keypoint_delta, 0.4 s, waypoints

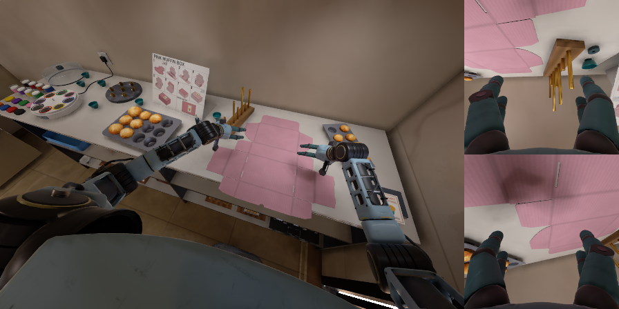R 384 595 412, -1 84 54, -93 -21 31, 112, tips 19 -66 131, 19 66 131, -19 66 131, -19 -66 131. L -8 540 527, 38 61 69, -88 1 47, 112, tips 19 66 131, 19 -66 131, -19 -66 131, -19 66 131. Base. Head 18 55. Camera 692, 0 82 57, 100 0 0

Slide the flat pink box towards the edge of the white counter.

R500500500t500500500i500500500m500500500r500500500 L548497482482580416495529459i500500500m500500500 B500500500
